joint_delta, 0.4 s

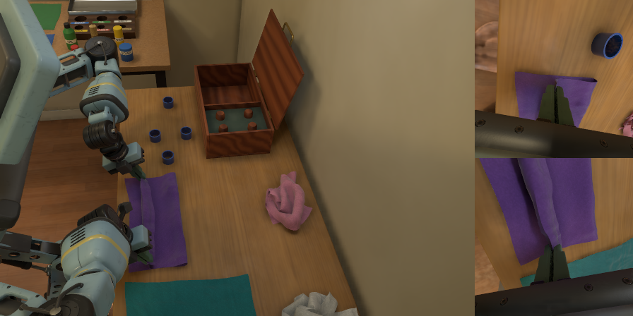R joints 147 35 -122 135 -114 68 13, 442 -144 36, 40 0 -92, 92 2 40, 2. L joints 127 40 -101 136 63 -85 8, 433 140 36, 39 0 -92, 92 0 39, 2. Torso joints 307. Base. Camera 522 -625 959, 18 64 -74, 98 -20 7

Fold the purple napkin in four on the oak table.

R491497497506484504514502 L493498495505488498508502 B500500500
